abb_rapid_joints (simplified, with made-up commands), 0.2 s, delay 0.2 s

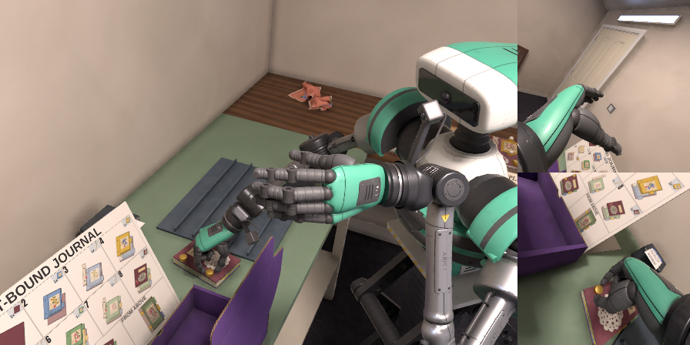R joints 31 45 -42 108 23 -72 51, 512 -207 48, 0 0 -100, 100 -9 0, 13, tips 16 27 125, 15 66 126, 7 44 74, -10 40 65, -22 39 59. L joints 59 30 -7 131 24 -84 99, 499 179 610, 73 -67 -11, -68 -70 -22, 96, tips 15 12 123, 21 -106 124, 4 -106 125, -13 -107 122, -28 -104 102. Torso joints 292. Base. Camera 708 705 979, -27 -79 -56, -96 28 6
T_ROB_R: MoveAbsJ [30.7,45.4,-41.8,108.5,23.0,-71.9,50.6], v10, fine, tool0;
T_ROB_R: g_MoveTo 12.8;
T_ROB_R: Set_thumb [15.6,26.8,124.7];
T_ROB_R: Set_index [14.9,65.5,125.7];
T_ROB_R: Set_middle [6.7,43.6,73.7];
T_ROB_R: Set_ring [-10.2,40.4,65.0];
T_ROB_R: Set_little [-21.7,39.4,58.9];
T_ROB_L: MoveAbsJ [59.0,29.7,-6.7,130.9,24.4,-84.4,99.4], v10, fine, tool0;
T_ROB_L: g_MoveTo 96.0;
T_ROB_L: Set_thumb [15.1,12.0,123.1];
T_ROB_L: Set_index [21.1,-105.6,124.2];
T_ROB_L: Set_middle [4.0,-106.2,125.3];
T_ROB_L: Set_ring [-12.6,-106.9,121.5];
T_ROB_L: Set_little [-28.1,-104.4,102.2];
Set_torso [292.1];
Set_base [0.0,0.0,0.0];

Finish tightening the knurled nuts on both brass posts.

T_ROB_R: MoveAbsJ [31.2,46.0,-41.3,108.2,24.3,-71.6,49.4], v40, fine, tool0;
T_ROB_R: g_MoveTo 11.2;
T_ROB_R: Set_thumb [15.5,28.6,124.8];
T_ROB_R: Set_index [14.8,65.7,125.5];
T_ROB_R: Set_middle [6.6,43.8,73.8];
T_ROB_R: Set_ring [-10.2,40.4,65.9];
T_ROB_R: Set_little [-21.5,39.5,59.2];
T_ROB_L: MoveAbsJ [58.9,29.7,-6.7,131.0,24.4,-84.3,99.4], v10, fine, tool0;
